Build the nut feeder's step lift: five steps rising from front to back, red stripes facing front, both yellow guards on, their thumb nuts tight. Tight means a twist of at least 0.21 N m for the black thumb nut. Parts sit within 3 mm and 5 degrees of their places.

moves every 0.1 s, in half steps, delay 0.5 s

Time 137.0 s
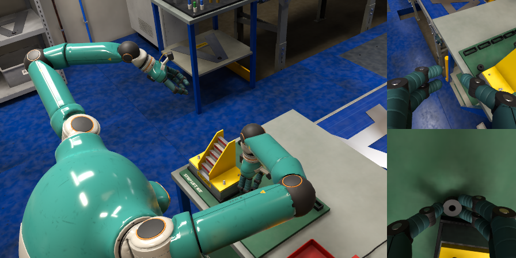C540 R523755466500600500433500425020t500481645i512517646m488518646e540680394 L472700542570571506509500400025t500522645i512479647m488479646e356660532

R448454498500522500500
R436454498500524500500
R431456499500524500500
R436470502500518500500
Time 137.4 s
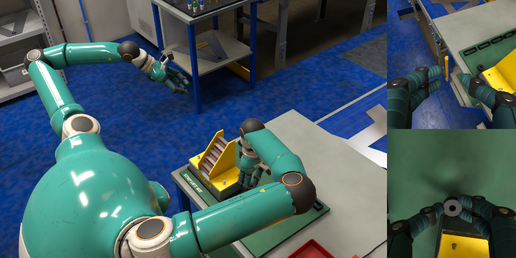C540 R523748466500600500432500426019t500481645i512517647m488517647e540677394 L472700542570571506509500400025t500522645i512479647m488479646e356660532

R449486504500512500500
R468506507
R486518510
R495516507499500502500
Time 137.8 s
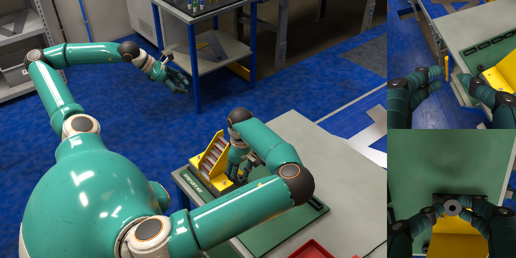C540 R513738465500600500422500437019t500481645i512517647m488517647e538670395 L472700542570571506509500400025t500522645i512479647m488479646e356660532

R498508503
hold
hold
R500500500
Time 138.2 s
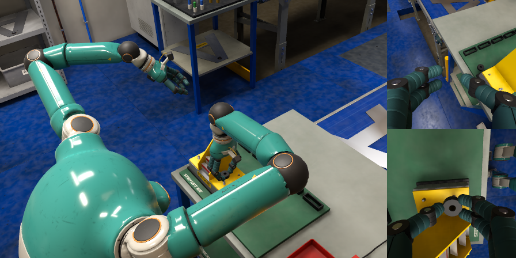C540 R501734466501600500416501445019t500481645i512517647m488517647e536667400 L471700542570571506509500400025t500522645i512479647m488479646e356660532

hold
hold
R499502497
R501506496
